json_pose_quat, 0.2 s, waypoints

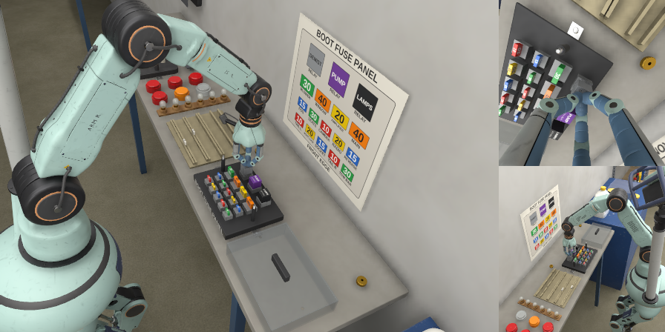R 484 66 964, 1 0 -100, 100 -1 1, 0, tips 0 -6 147, 5 4 147, -7 3 147. Base. Camera 61 -675 1753, 37 63 -69, 89 -44 7
{"arm": {"position": [0.484, 0.066, 0.964], "rotation": [0.004, 0.710, 0.704, 0.006], "gripper": 0.000, "thumb": [0.000, -0.006, 0.147], "index": [0.005, 0.004, 0.147], "middle": [-0.007, 0.003, 0.147]}, "base": [0.000, 0.000, 0.000]}

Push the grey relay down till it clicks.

{"arm": {"position": [0.484, 0.065, 0.948], "rotation": [0.003, 0.710, 0.704, 0.003], "gripper": 0.060, "thumb": [0.000, 0.033, 0.112], "index": [-0.038, -0.022, 0.092], "middle": [0.035, -0.020, 0.095]}}
